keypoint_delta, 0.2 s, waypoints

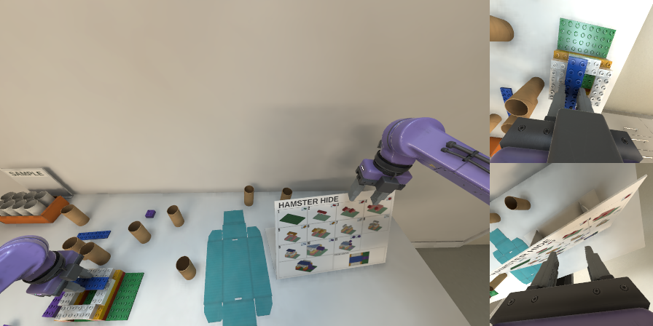R 346 410 298, 0 100 0, 97 0 -23, 51. L -493 615 135, 0 100 0, 2 0 -100, 25. Base. Camera 718, 0 68 74, 100 0 0

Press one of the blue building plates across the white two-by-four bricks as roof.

R500500500496500501505500499 L500500499499500512500500490 B500500500
